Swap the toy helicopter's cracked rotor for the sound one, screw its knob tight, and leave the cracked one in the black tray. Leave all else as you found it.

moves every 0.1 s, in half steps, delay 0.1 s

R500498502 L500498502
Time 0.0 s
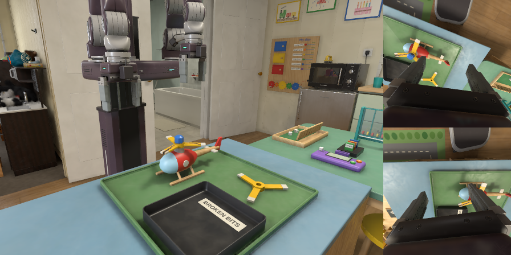C517 R448534420500600500564500577094e436412442 L502518464500600501564499577094e490408508

R500494502 L500494502
R500480502e500482500 L500480502e500482500
R500464504e500464500 L500464504e500464500
R500450504e500452502 L500450504e500452502
R498444504e495448508 L500444504e498452506
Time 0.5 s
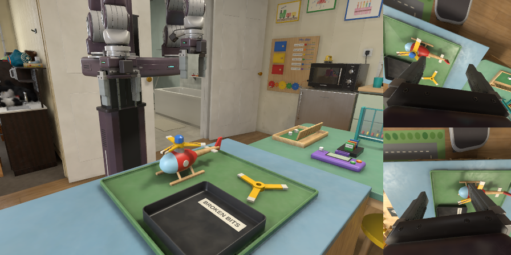C517 R449528420500600500564500577094e436406443 L502512464500600501564499577094e490402508

R498448502e498452504 L500450502e500454504
R500454502e500456500 L498456502e500458500
R500458502e500458500 L500458502e500458500
R500460502e502460498 L500460502e500458498
R500472502e505468490 L500472504e503464492
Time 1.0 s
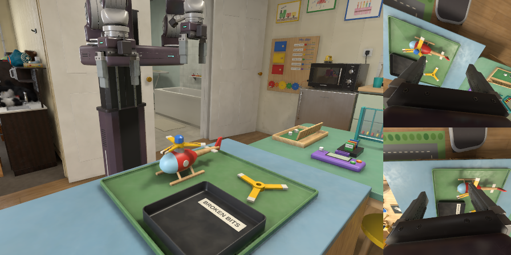C517 R448516420500600501564500577094e435394444 L502500464500600501564499577094e490390508

R500486504
L500496502
hold
hold
hold
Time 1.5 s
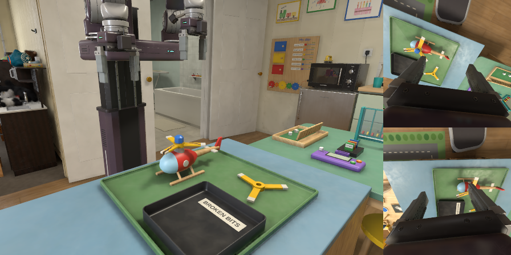C517 R448514420500600501564500577094e436392443 L502498464500600501564499577094e490388507

B502500497
R500498502 B510499486
B522498468
B532497453
B536496449
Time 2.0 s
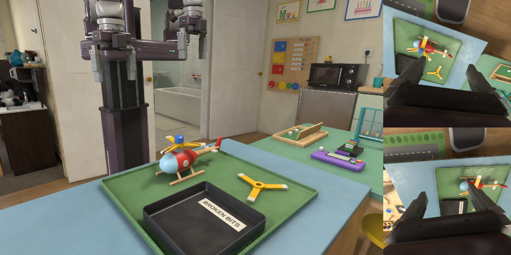C517 R445514415500600500570500571094e435392437 L502498454500600500570500571094e495388498

B531497456
B519498472
hold
hold
hold
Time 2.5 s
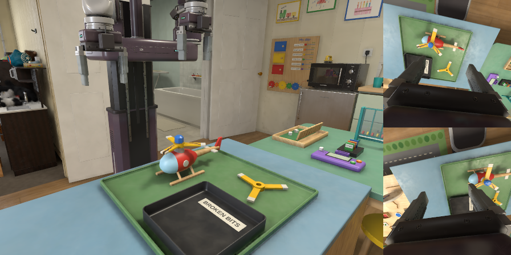C517 R442514407500600501576499565094e433391432 L502498441500600501576499565094e498387487

hold
hold
hold
hold
hold
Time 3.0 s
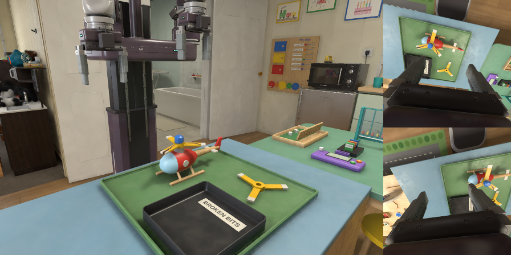C517 R442514406500600501576500565094e433392432 L503498441500600501576499565094e498388486

hold
hold
R510504505500522498462 L510524503498518506462
R522512506502548496500 L518550500495534512500
R531520511504572494500 L522564502491544513500
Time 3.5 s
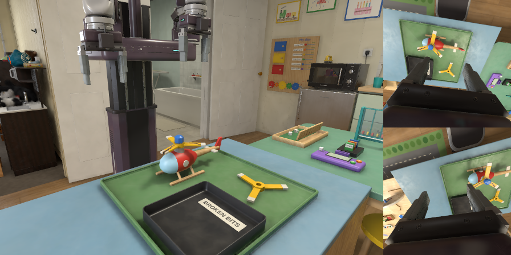C517 R444515408501600501586498552057e434393431 L504503441496600500583504555056e501390484

R539524513505590492500 L522566502489546513500
R541524517507600493500 L522566506489546513500
R541524517507604493500 L522564506487546513500
R541524517508604495500 L522564506485546513500
R541524515508604497500 L522566504485546513500
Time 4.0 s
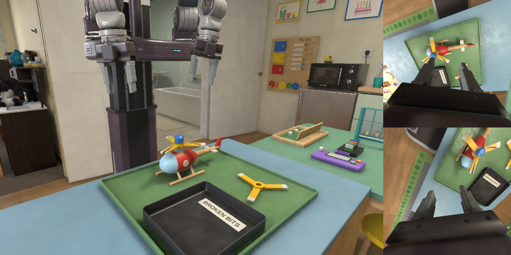C517 R454522411508600503594494466056e441398427 L509521442481598494597519516056e511402476

R541524515508604497500 L522568504483548513500
R541526515510604497500 L524572504479550512500
R541524515510604497500 L526578504475554512500
R539524515510604499500 L526584504471556514500
R539524513510604501500 L530594504465562513500
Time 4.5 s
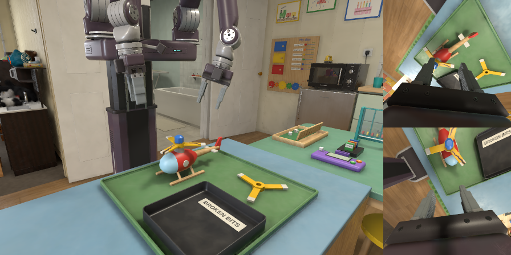C517 R463529414511599502536498407056e447403426 L515539442467594489591529471056e521418473

R539526515510604501500 L530602503461564513500
R541526515510604501500 L518604500465556511500
R539526515510604503500 L502596498471542508500
R537526513510602503500 L488576495482524502500
R535526515508602505500 L482552495490508499500
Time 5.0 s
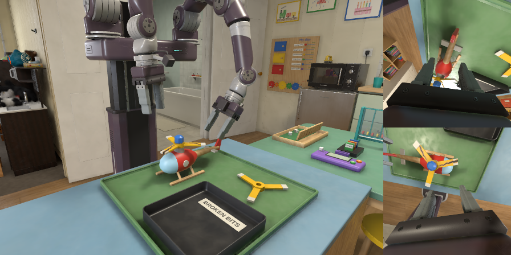C517 R475537418509600502437507422056e460411426 L519566441450585483562523425056e533453473

R535526515506602504500 L486524497
R537526515506602504500
R537524515505604506500 L498498500
R537526513503602506500
R535530511501594506500
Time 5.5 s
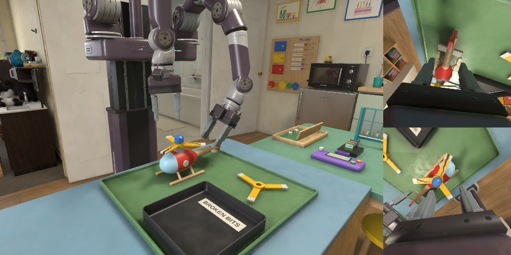C517 R484545422503600500400503506056e474418427 L517569441450585482562521425056e532456473

R534532507501582506500
R528532500500552504500
R523532494500522502500
R513520493500506498500
hold
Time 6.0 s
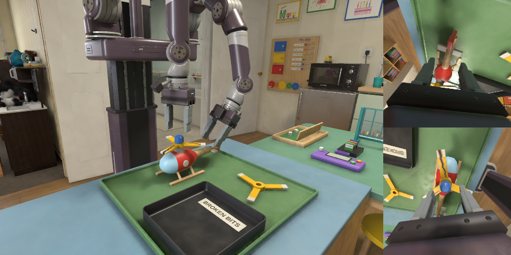C517 R491552422499600500411499546056e483425426 L517569441450585482562521425056e531456473

R500498500
hold
hold
hold
R498498502
R498496502
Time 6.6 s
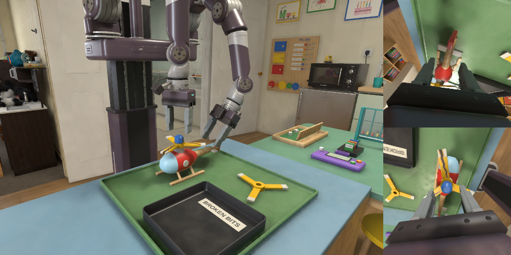C517 R491553421500600500411500546056e483426426 L517569441450585482562521425056e532456473

hold
hold
hold
R496518502500502500500 L486516495
R496536500 L473532488
R496542500500502500500 L467542485
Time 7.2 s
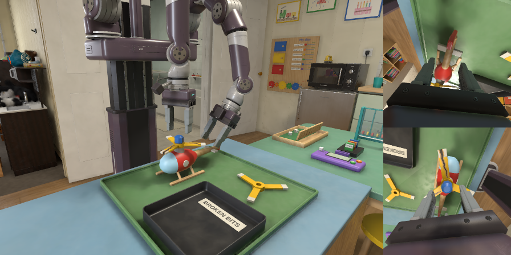C517 R491555421500600500411500546056e483429425 L515572440450585482562521425056e530459472

R498536500 L469542487
R498520502 L473538492
R500506502 L478532494498500500500
R500498502 L488518497
hold
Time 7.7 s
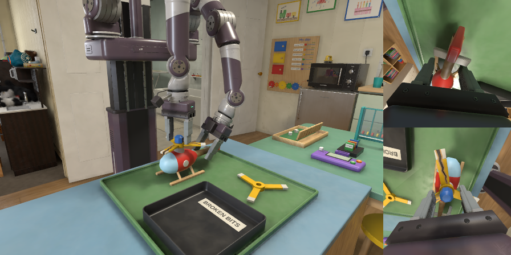C517 R491561421500600500412500547056e483435425 L509582437450585482562521424056e526468470

hold
R498498502500500500460 L500498502500500500460
R498498502500500500460 L498498502500500500460
R498500502500500500460 L498500502500500500460
R498500502500500500490 L498500502500500500490
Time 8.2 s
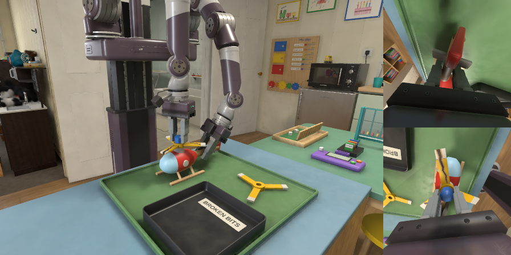C517 R491561421500600500412500547027e483434425 L509582437450585482562521424023e526468470

R496500502500500500490 L498498502500500500490
R496500502500500500490 L498498502500500500490
hold
hold
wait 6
R498500502498470502500
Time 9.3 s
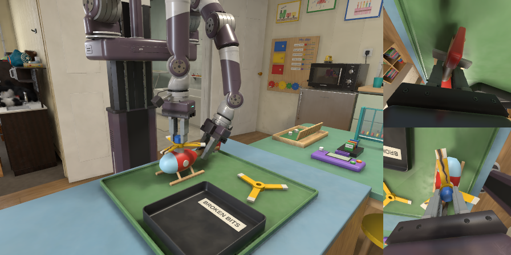C517 R491561421500600500412500547027e483434425 L509582437450585482562521425023e526468470

R498500502498438502500 L498496502
R498500502500406500500
R496500502500386500500
R496500502498378500500
R498500502498378500500
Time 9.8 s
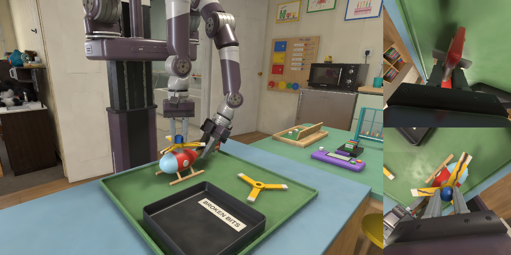C517 R491561421500600500406500466027e483434426 L509582437450585482562521425023e526468470

R498500502500376500500 L498498502
R498500502500376500500
R496500502500376500500
R496500502500378500500
R496500502500378500500
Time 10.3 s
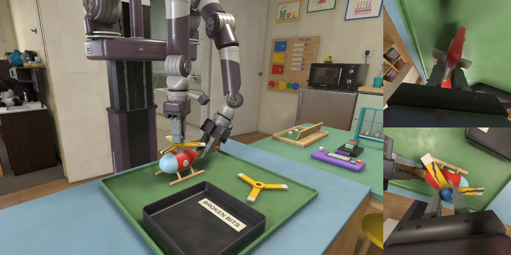C517 R491561421500600500479500402027e483434425 L509582437450585482562521425023e526468470

R496500502500376500500
R498500502500376500500
R498500502500378500500
R496500502500378500500
R496500502500376500500
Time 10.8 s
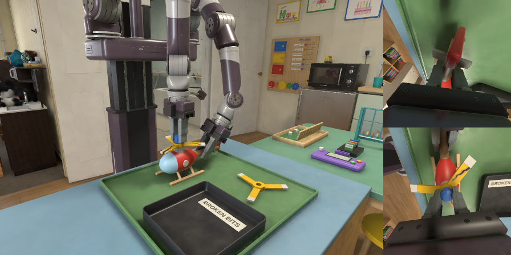C517 R491561421500600500578500438027e483434425 L508582437450585482562521425023e526468470

R496500502500376500500
R496500502500378500500
R496500502500378500500
R496500502500378500500
R498500504500378500500
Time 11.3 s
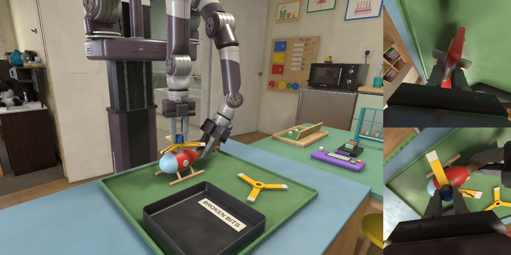C517 R491561421500600500585500553027e483434425 L508582437450585482562521425023e526468470

R496500504500378500500
R496500502500376500500
R496500502500378502500
R496500502500378500500
R496500502500378500500
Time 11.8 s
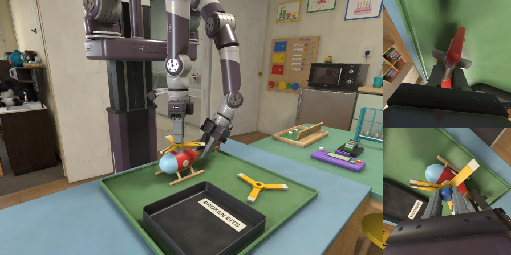C517 R491561421500600500500500600027e483434425 L508582437450585482562521425023e526468470

R496500502500378500500
R496500502500378500500
R496500502498378500500
R496500502498378500500
R496500502500378502500
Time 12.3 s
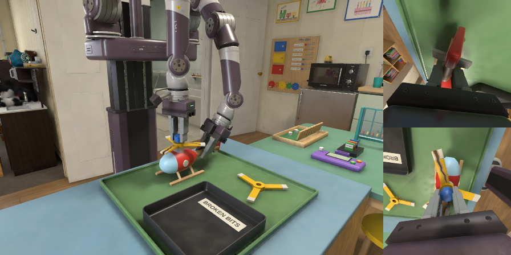C517 R491560421500600500406500534027e483434426 L508582437450585482562521425023e526468470

R496500502500378502500
R496500502500378500500
R496500502500378500500
R496500502500378500500
R496500500498378500500
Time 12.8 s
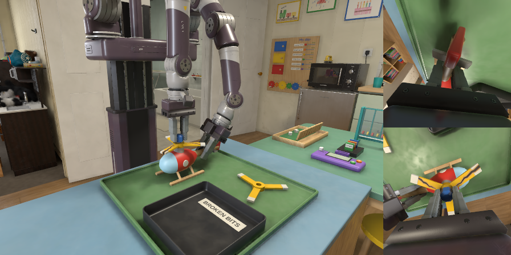C517 R491560421500600500421500438027e483434425 L508582437450585482562521425023e526468470

R496500500498378500500
R496500500498378500500
R498500500500378502500
R498500500500378502500
R498500500500380500500
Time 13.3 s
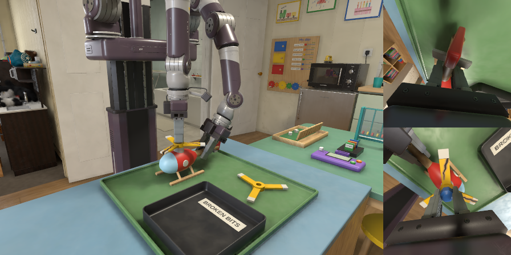C517 R491560421499600501532501405027e484433425 L508582437450585482562521425023e526468470

R498500500498380500500
R498500500498378500500
R498500500500378500500
R498500500500378500500
R498500502498382500500
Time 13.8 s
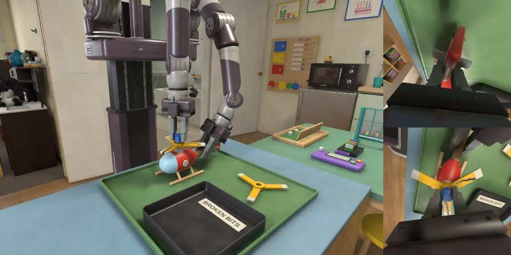C517 R491560421500600501597501476027e483433425 L508582437450585482562521425023e526468470

R498500502498398500500
R498500502500420500500
R498500502500454500500
hold
hold
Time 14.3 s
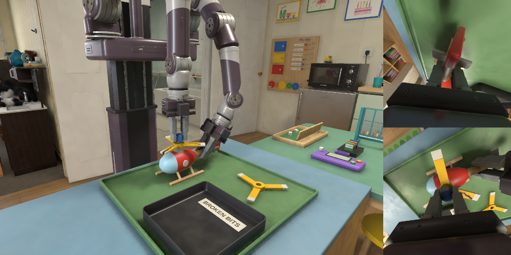C517 R491560421500600500589500545027e484433425 L508582437450585482562521425023e526468470

R498500502500502500515
hold
hold
hold
R498498502500506500500
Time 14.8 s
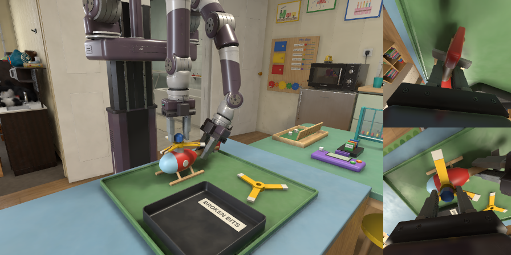C517 R491560421499600500589500545042e484433425 L508582437450585482562521425023e526468470

R498498502500528500500
R498498502500556500500
R498500502500586498500
R498500502498610498500
R498498502500620500500
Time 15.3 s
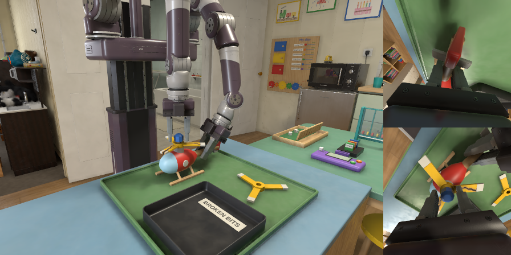C517 R491560421500600500600500499042e483433425 L508582437450585482562521424023e526468470

R498498502500622500500
R500498502500622500500
R500498502500622500500
R498498502500622498500
R498498500498622498500
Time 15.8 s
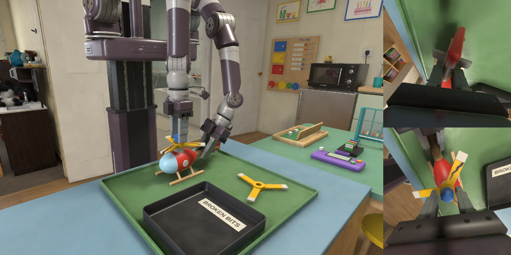C517 R491560421500600500532500405042e483433425 L508582437450585482562521424023e526468470

R498498502500620500500
R498500502500620500500
R498500502500622500500
R496498502500622500500
R498498502500622500500
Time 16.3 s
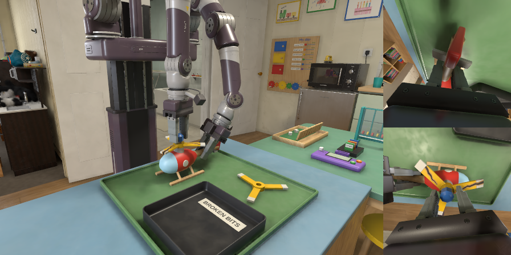C517 R491560421500600500437500422042e483433425 L508582437450585482562521424023e526468470

R498500504500622500500
R498500504500620500500
R498498502498620500500
R496498502498622500500
R498498502500622500500
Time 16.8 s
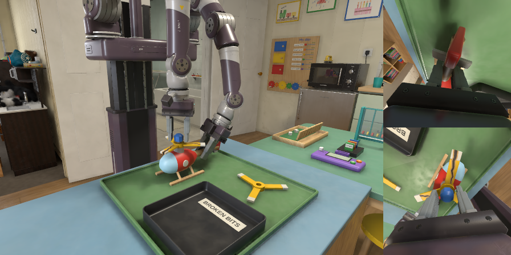C517 R491560421500600500406500533042e483433426 L508582437450585482562521424023e526468470

R498498504500622500500
R498500504500620500500
R498500502500620498500
R496500502500622498500
R496498504500622500500
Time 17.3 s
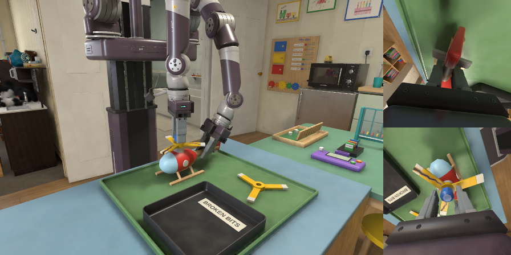C517 R491560421500600500489500599042e483433425 L508582437450585482562521425023e526468470

R498498504500622500500
R498500504500620500500
R498500502500620500500
R498498502500622500500
R500498500500622500500
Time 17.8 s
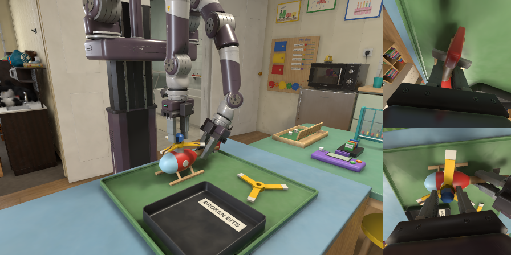C517 R491560421500600500584500554042e483433425 L508582437450585482562521425023e526468470

R500498500500622500500
R498498502500622500500
R498498502500620500500
R500498502500620498500
R498498502500622498500
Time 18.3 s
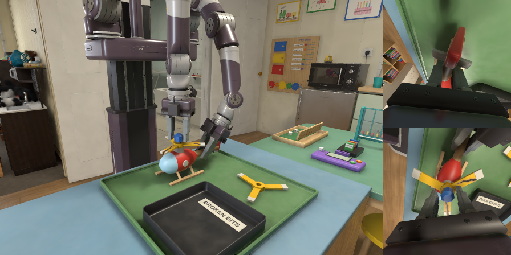C517 R491560421499600500591501458042e484433425 L508582437450585482562521425023e526468470

R498498502500622500500
R498498502500620500500
R500500502500620500500
R500498502500622500500
R498498502500622500500
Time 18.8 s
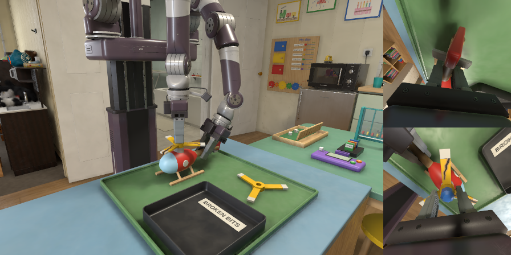C517 R491560421500600500490500400042e484433425 L508582437450585482562521424023e526468470

R496498502500622500500
R498498502498618500500
R498500502498598500500
R498500502500572500500
R498498502500540500500
